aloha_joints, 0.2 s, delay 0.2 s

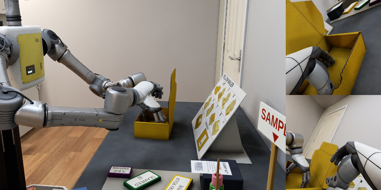R joints 42 59 -53 88 -13 27 91, 693 -174 962, 26 68 -68, 48 52 70, 44, tips 14 21 134, 24 81 135, 7 81 135, -11 81 131. L joints 40 20 -42 94 33 -70 17, 679 20 778, 1 0 -100, -78 63 -1, 79, tips 11 -3 134, 25 -99 136, 7 -97 135, -12 -100 132. Torso joints 671. Base. Camera 796 -1255 1275, -12 96 -26, 99 12 -1
[0.706, 0.348, -0.738, 1.635, 0.568, -1.230, 0.297, 0.76, 0.011, -0.003, 0.134, 0.025, -0.099, 0.136, 0.007, -0.097, 0.135, -0.012, -0.100, 0.132, 0.730, 1.035, -0.927, 1.527, -0.232, 0.477, 1.587, 0.42, 0.014, 0.021, 0.134, 0.024, 0.081, 0.135, 0.007, 0.081, 0.135, -0.011, 0.081, 0.131, 0.671, 0.000, 0.000, 0.000]

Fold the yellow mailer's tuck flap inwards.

[0.698, 0.345, -0.742, 1.619, 0.569, -1.217, 0.292, 0.82, 0.011, -0.001, 0.133, 0.024, -0.101, 0.135, 0.007, -0.104, 0.136, -0.012, -0.100, 0.132, 0.808, 1.018, -0.987, 1.439, -0.091, 0.475, 1.806, 0.45, 0.014, 0.019, 0.134, 0.024, 0.081, 0.135, 0.007, 0.082, 0.135, -0.011, 0.083, 0.131, 0.670, 0.000, 0.000, 0.000]
